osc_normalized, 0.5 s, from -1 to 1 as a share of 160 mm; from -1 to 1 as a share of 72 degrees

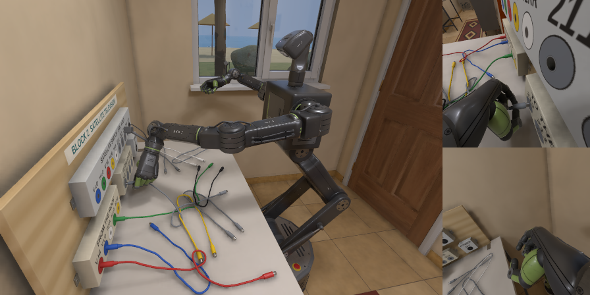R 347 -439 260, 52 63 -57, 77 -63 0, 9, tips 18 29 106, 18 64 108, 6 43 75, -10 40 66, -21 39 59. L 698 160 63, 49 -14 -86, 7 -98 20, 0, tips 15 -36 106, 18 -57 108, 7 -45 62, -10 -43 55, -22 -42 51. Base. Camera 527 892 574, -19 -87 -45, -98 20 3

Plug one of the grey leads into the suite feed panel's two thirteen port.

[0.010, 0.000, -0.003, 0.000, 0.000, 0.000, 0.79, 0.000, 0.000, 0.000, 0.000, 0.000, 0.000, 0.000, 0.000, 0.000, 0.000, 0.000, 0.000, 0.000, 0.000, 0.000, -0.033, 0.000, -0.005, 0.000, 0.000, 0.000, 1.00, 0.000, 0.000, 0.000, 0.000, 0.000, 0.000, 0.000, 0.000, 0.000, 0.000, 0.000, 0.000, 0.000, 0.000, 0.000, 0.000, 0.000, 0.000]
